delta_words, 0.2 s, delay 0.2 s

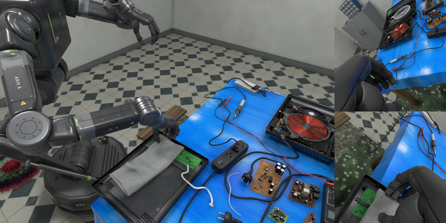R -20 617 599, -3 100 -4, 63 5 77, 32, tips 15 23 124, 21 70 125, 4 70 125, -12 70 121, -28 71 109. L -84 342 888, 17 98 -5, -96 17 24, 28, tips 15 -25 124, 21 -68 125, 4 -68 125, -12 -69 122, -28 -71 109. Camera 667, 0 63 78, 100 0 0

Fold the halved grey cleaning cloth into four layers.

R up 12 near 4 close 1t500500500i500500500m500500500r500501500l500500500 L right 0t500500500m500499500r500500500l500500501
